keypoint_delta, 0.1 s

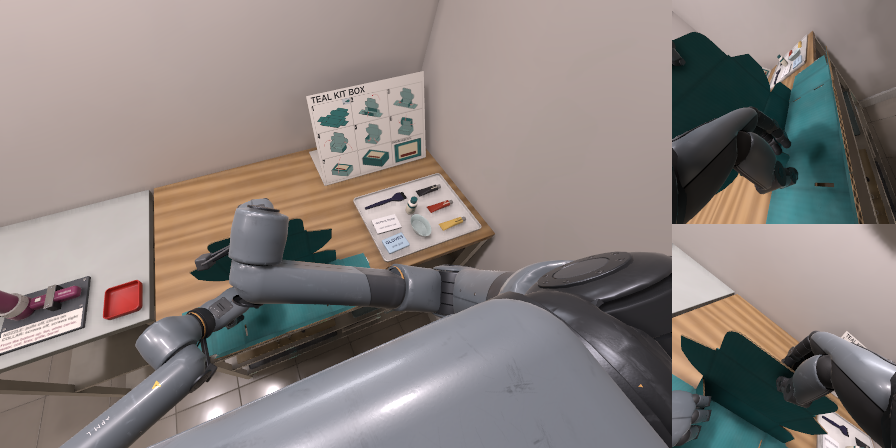R -164 507 298, -4 100 6, -35 -7 93, 0, tips 18 46 120, 25 59 124, 6 60 124, -14 60 122. L -227 705 198, -1 98 21, -65 15 -74, 30, tips 16 -24 123, 26 -70 125, 6 -70 125, -15 -70 122. Base. Camera 1612, 0 84 55, 100 0 0

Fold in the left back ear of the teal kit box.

R499506500501500498501500498t503517491i499486495m500495498r500498499 L496472482499502497500499508t500503500i500498500m500497500r500497499 B500500500
